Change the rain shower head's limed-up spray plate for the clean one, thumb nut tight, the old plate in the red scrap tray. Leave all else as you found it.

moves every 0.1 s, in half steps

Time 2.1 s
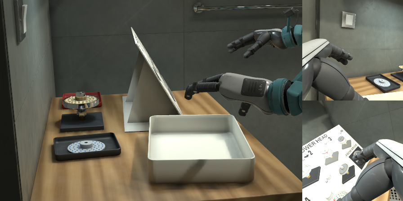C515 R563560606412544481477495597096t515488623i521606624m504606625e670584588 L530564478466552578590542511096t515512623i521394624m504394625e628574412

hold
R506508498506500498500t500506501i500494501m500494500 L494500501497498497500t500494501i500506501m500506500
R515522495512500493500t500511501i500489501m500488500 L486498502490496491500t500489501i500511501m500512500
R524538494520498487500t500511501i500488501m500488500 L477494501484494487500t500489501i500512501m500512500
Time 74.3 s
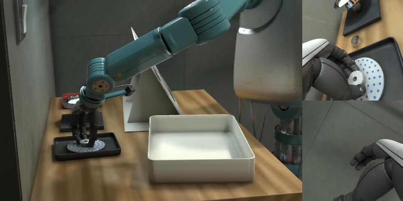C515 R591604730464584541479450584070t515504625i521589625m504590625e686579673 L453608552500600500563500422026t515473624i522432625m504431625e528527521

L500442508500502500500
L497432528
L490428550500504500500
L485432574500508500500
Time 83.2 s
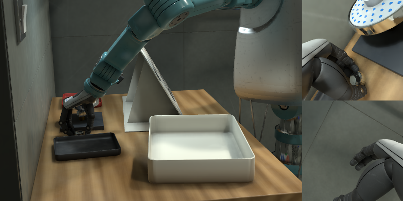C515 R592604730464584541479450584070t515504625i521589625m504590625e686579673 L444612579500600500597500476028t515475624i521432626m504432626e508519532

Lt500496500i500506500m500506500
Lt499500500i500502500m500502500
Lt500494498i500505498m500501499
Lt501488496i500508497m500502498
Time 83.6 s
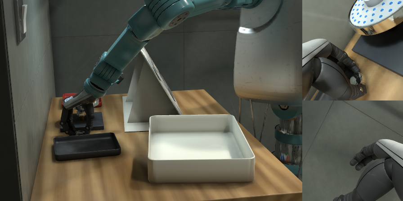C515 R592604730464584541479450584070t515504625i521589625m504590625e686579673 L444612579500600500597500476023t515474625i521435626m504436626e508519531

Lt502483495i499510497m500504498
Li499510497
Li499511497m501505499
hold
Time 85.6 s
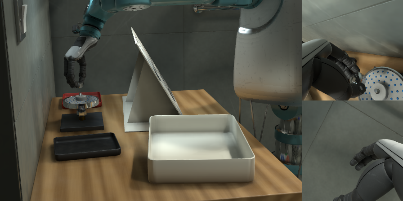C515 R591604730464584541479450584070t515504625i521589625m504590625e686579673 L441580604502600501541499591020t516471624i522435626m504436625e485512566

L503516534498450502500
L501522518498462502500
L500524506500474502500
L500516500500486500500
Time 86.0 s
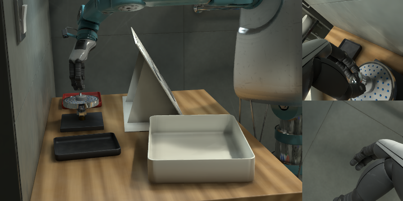C515 R592604730464584541479450584070t515504625i521589625m504590625e686579673 L442584609500600500512500599020t516471624i522435626m504436625e482514577

L500506500500496500500t501486496i499511496m500504498
Lt501489497i499509497m500503499
hold
L500500498
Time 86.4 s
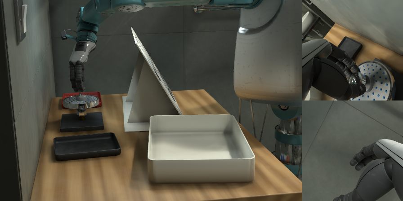C515 R592604730464584541479450584070t515504625i521589625m504590625e686579673 L442585609500600500510500599021t516472624i521435625m504436625e482514577

L500502498
L500504500
L502506500
L502506500
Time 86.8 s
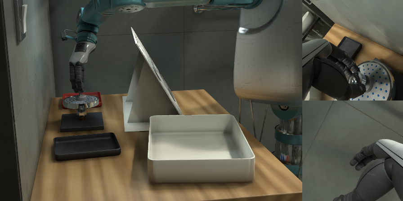C515 R592604730464584541479450584070t515504625i521589625m504590625e686579673 L442586609500600500510500599021t515472624i521435625m504436625e482514577

L500508500
L500508500
L500506500
hold
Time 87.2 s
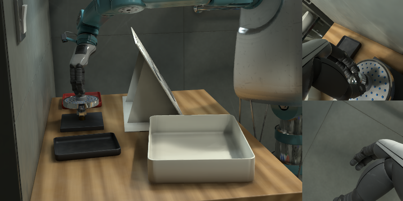C515 R592604730464584541479450584070t515504625i521589625m504590625e686579673 L442587609500600500510500599021t515472624i521435625m504436625e482515578

hold
hold
L500500500500522500500
L500502500500550500500
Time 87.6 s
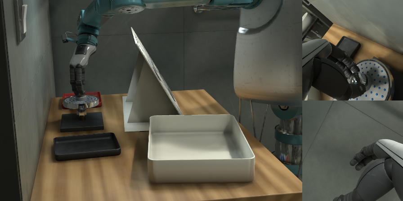C515 R591604730464584541479450584070t515504625i521589625m504590625e686579673 L442588609500600500516500599021t516472624i521435625m504436625e482515577

L500502500500576500500
L502502500500594500500
L502502500502604500500t502486496i499510497
L502502500502606500500t502484496i499511497m500504499
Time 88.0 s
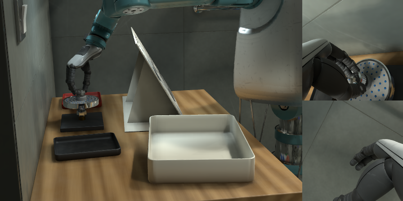C515 R592604730464584541479450584070t515504625i521589625m504590625e686579673 L442588609500600500571500570021t516472624i521435625m504436625e486515563

L502502500500604500500t501483495i499513496
L502502500500604500500
L502502498500606498500
L502502498502606498500
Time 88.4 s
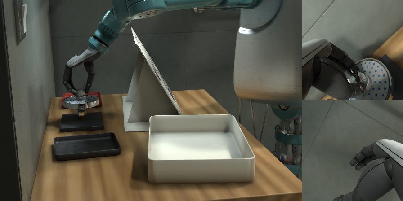C515 R592604730464584541479450584070t515504625i521589625m504590625e686579673 L442588609500600499600500502020t517471624i521435625m504436625e495516545

L504502498502598498500
L504502496502588500500
L502500496502580500500
L502500496500572498500
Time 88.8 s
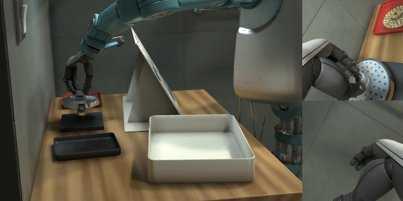C515 R591604730464584541479450584070t515504625i521589625m504590625e686579673 L443588608500600500580500440020t516470624i521434625m504435625e501515538

L500500498500568498500m501506498
L500500498500566498500
L500498496500566498500
L500498496500568498500
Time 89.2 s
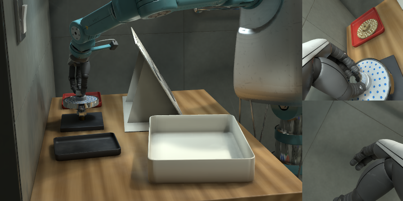C515 R592604730464584541479450584070t515504625i521589625m504590625e686579673 L442588608499600499542499409020t516470624i521434626m504435626e500515540

L500496498502568498500
L500496498502560498500
L500494498502544498500t500485496
L500494500500522498500
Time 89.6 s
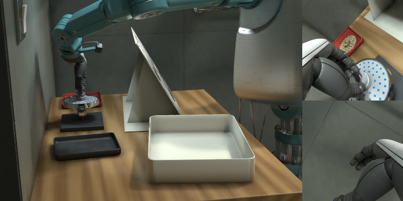C515 R591604730464584541479450584070t515504625i521589625m504590625e686579673 L442588608499600500501500400020t516470624i521434626m504435626e495516546

hold
hold
L500496498500496500500t500487496i500512497m500505498
L502496498500492500500t500495499i500505499m500502499
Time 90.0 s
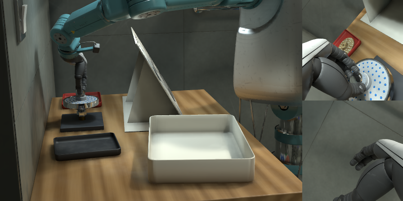C515 R591604730464584541479450584070t515504625i521589625m504590625e686579673 L442588608499600500499500400021t516470624i521434626m504435626e494516546

L502496498500478498500t500501500i499500500m500499500
L500498500500462498500i499499500
L500500500500446498500t501502500i500499500m500499500
L500500500500434498500t501502500i500498500m500498500
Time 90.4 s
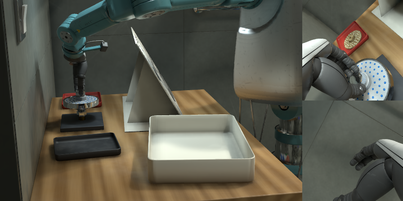C515 R592604730464584541479450584070t515504625i521589625m504590625e686579673 L443588608500600499523499403025t516472624i521432626m504433626e497515542

L500500500500430500500t500505500i500496500m500496500
L500500500500432500500i500496499m500495499
Re500500498 L500500502502434500500i500498499m500497499e512502486
L500502502502436500500i500500499
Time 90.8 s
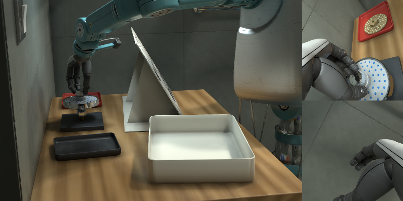C515 R592604730464584541479450584070t515504625i521589625m504590625e686579673 L443588608501600499566499425034t516477624i521428625m504428625e501515538

L500500504500430500500i500501500m500501500
L500502502498424500500
L496500502500416502500
L496500500500406502500
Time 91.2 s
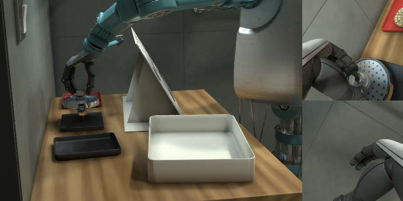C515 R592604730464584541479450584070t515504625i521589625m504590625e686579673 L443588609501600500595499469033t515477624i521429625m504429625e499515540

L496500502500398502500
L498500502500394500500
L498500502500392500500
L498502500498392500500e455502589
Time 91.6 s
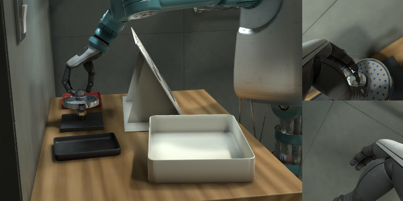C515 R592604730464584541479450584070t515504625i521589625m504590625e686579673 L442588609500600501591499542033t515477624i521429625m504429625e490516554

L498502500498392500500t500498500i500502500m500503500
L498498500498392500500t500495500i500505500m500505500
L502500500498396498500m500505500
L502502500500420498500t500496500i500505500m500505500e484504563
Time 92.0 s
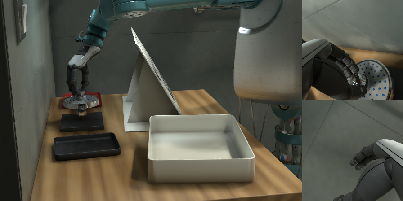C515 R592604730464584541479450584070t515504625i521589625m504590625e686579673 L442588609500600500536500593026t515474624i521433625m504433625e483518571

L500502500500448498500t500501500i500505500m500504500
Lt500497499i500502499m500501499
L500500500500498500500t501489497i500505498m500502498
L502500502500522500500t502481495i499508497m500504498
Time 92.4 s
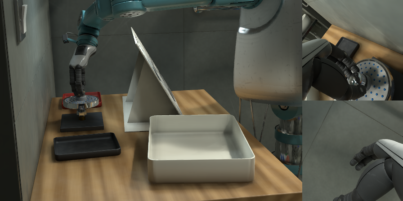C515 R591604730464584541479450584070t515504625i521589625m504590625e686579673 L442588609500600500515500599023t515473624i521435625m504435625e482518576

L500500500500546500500t502487497i499506498m500503499
L500498498500572500500i500507498
L500498498500592500500i500508498m501504499
L502500500500602500500t500486496i500509498
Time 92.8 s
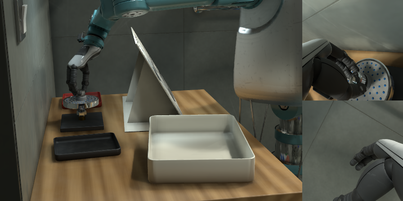C515 R592604730464584541479450584070t515504625i521589625m504590625e686579673 L442588609500600500558500581022t516472624i521434625m504436625e485517566

L502500500500606500500t500484495i499510497
L502500500502606500500t500483495i499511497m500504498
L502500500502604500500t500483495i499512497m500505498
L502500500502604500500
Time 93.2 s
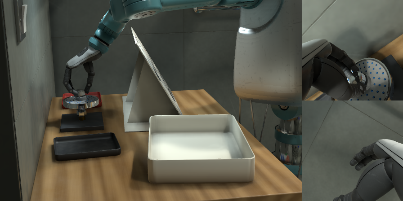C515 R591604730464584541479450584070t515504625i521589625m504590625e686579673 L442588609500600500598500519021t516471624i521434625m504436625e493516549

L502500498500604500500
L502500498500596500500
L502500498502586498500e527498469
L502500498502580498500
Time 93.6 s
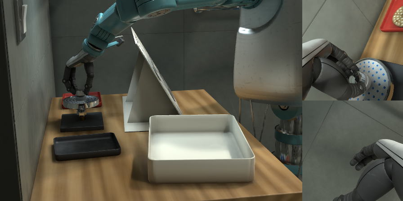C515 R591604730464584541479450584070t515504625i521589625m504590625e686579673 L443588609500600499588499452021t516471624i521433625m504435625e500515539

L502500498502572500500
L502500498502566500500
L500500498500566500500
L500500498500568498500t499485496i500514496m501507498
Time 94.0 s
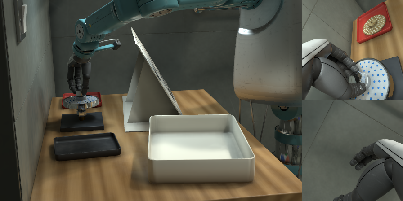C515 R591604730464584541479450584070t515504625i521589625m504590625e686579673 L443588608500600499554500416021t516470624i521433626m504435625e500515539

L500500498500568498500
L500500498502566498500
L500500498502560500500
L500498500500548500500
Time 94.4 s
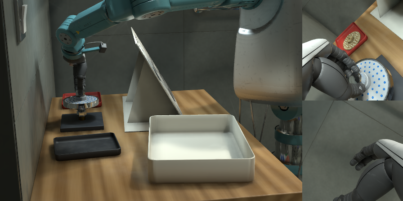C515 R591604730464584541479450584070t515504625i521589625m504590625e686579673 L442588608500600500510500401021t515471624i521434625m504435625e496516544

L502498500500526500500
Lt500487496i499510497m500505498
Lt501488497i499508498
Lt501486496i499510497
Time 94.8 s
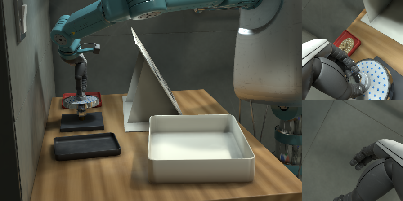C515 R591604730464584541479450584070t515504625i521589625m504590625e686579673 L443588608500600500499500400022t514471624i521434625m504435625e494516547

hold
Lt500494499i500505499m500502500
L500500500500496500500t500501500i501500500m500499500
L500500500498482500500t500501500i500499500
L500500498498466500500t500501500i500498500m500498500
L500500498500452500500t500502500i500498500m500498500
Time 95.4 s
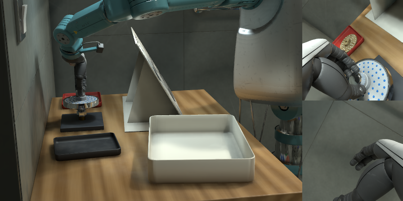C515 R592604730464584541479450584070t515504625i521589625m504590625e686579673 L443588608500600499511499401025t514473624i521432626m504433626e496516544

L500502498500442500500t500504500i500496500m500496500
L500502500500436500500i500496500m500496500
L500500502500434500500t501503500
L502498504500436500500i500499500
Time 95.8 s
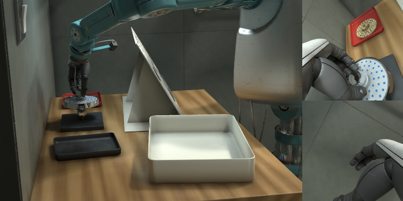C515 R592604730464584541479450584070t515504625i521589625m504590625e686579673 L443588608501600499553499415033t514477624i521428626m503429626e500514539

L502498502500436500500i500501500m501500500
L500500502502434500500
L498500502500428502500
L496500502500422502500
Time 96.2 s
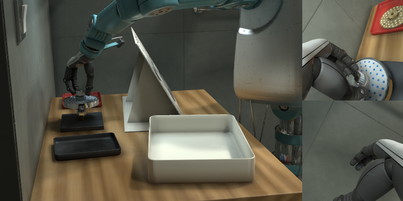C515 R592604730464584541479450584070t515504625i521589625m504590625e686579673 L443589608501600499586499449034t515478624i521429626m504428626e500514539

L496498502500412502500
L496498502500402500500
L498500502500394500500
L498502500500392500500
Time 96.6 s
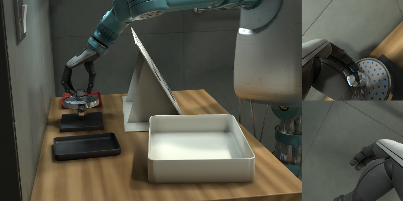C515 R592604730464584541479450584070t515504625i521589625m504590625e686579673 L442588609501600500599499514034t515478624i521429626m504428626e494516547

L498502500498392500500e455512581
L498500500498392500500
L498498500498392500500t500495500i500507500m500506500
L500502500498392498500
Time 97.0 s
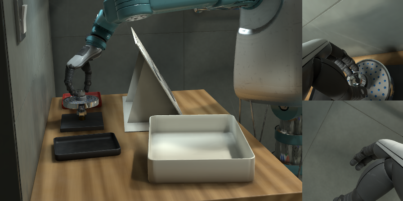C515 R592604730464584541479450584070t515504625i521589625m504590625e686579673 L442588609499600501561500579031t515477624i521430626m504430626e485519564

L502502500498408498500t500495500i500507500m500506500
L502500500498434498500t500499499i500502499m500501499
L502500500500464500500t501493498i499506498m500502499
Lt502486496i499510497m500504498
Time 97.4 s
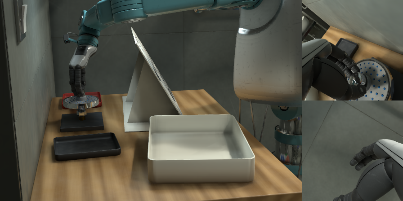C515 R591604730464584541479450584070t515504625i521589625m504590625e686579673 L442588609500600500515500599023t515473624i521435626m504434625e483522575

L502500500500510500500t501486496i499510497
L502500500500534500500t501489497i499509497
L502500500500560500500t501487497i499510497e507484460
L502500500500584500500t500486496i499512496m500504498
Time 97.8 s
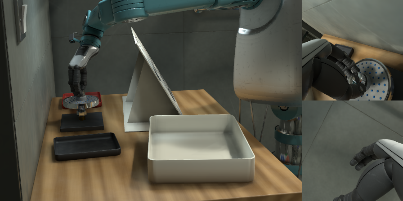C515 R591604730464584541479450584070t515504625i521589625m504590625e686579673 L442588609500600500536500593021t516472624i521435625m504436625e484521571

L502500500500598500500t500485496
L502500500500604498500i500512496
L502500500500606500500
L502500500500606500500
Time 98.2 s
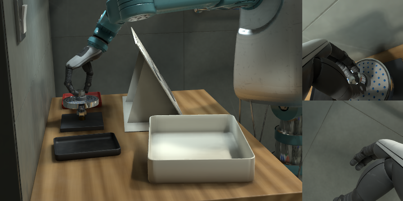C515 R591604730464584541479450584070t515504625i521589625m504590625e686579673 L442588609500600500589500546021t516472624i521436625m504436624e489518555

L504500498500606500500
L504500498500606500500
L502500498502600500500
L502500498502590498500
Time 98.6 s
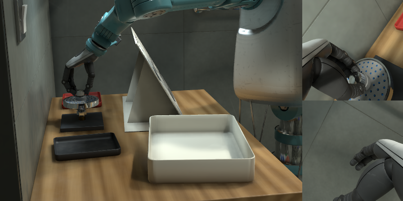C515 R591604730464584541479450584070t515504625i521589625m504590625e686579673 L442588609500600499597500474021t515471624i522435625m504435624e498515541

L502500498502582500500
L502500498500574500500
L502500496500568500500
L500500496502564500500
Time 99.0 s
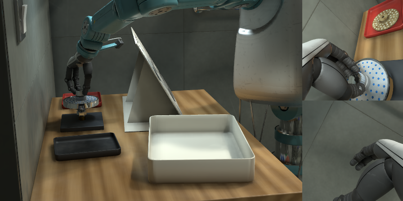C515 R591604730464584541479450584070t515504625i521589625m504590625e686579673 L443588609501600499569499428021t515471624i522435625m504435624e500513539

L500500496502564500500
L500500498500566500500
L500500498500568500500
L500500498502566500500
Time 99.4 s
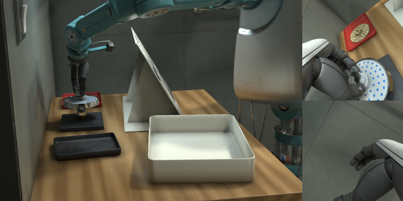C515 R592604730464584541479450584070t515504625i521589625m504590625e686579673 L443589608500600499529499404021t515471624i522435625m504435624e498515542

L500498498502558500500
L500498500500542500500
L500498500500522500500
hold
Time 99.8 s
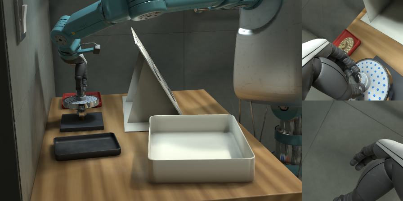C515 R591604730464584541479450584070t515504625i521589625m504590625e686579673 L443588608500600500498500400021t515471624i522435625m504435624e494516547

hold
L500500500500496500500t501489497i499510497
L500500500500490500500t500496499i500504499m500502500
L500498500500478500500t500501500i500499500m500499500
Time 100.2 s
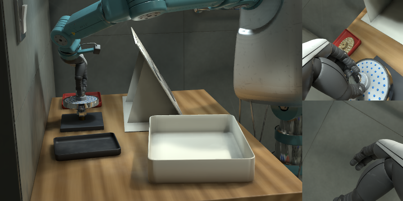C515 R592604730464584541479450584070t515504625i521589625m504590625e686579673 L443588608500600500501500400021t514472624i522435625m504435625e494516546

L500500498498464500500
L500500498498448500500t501501500i500498500m500498500
L500500498500438502500t501502500i500498500m500498500
L500500500500434502500t500503500i500497500m500497500
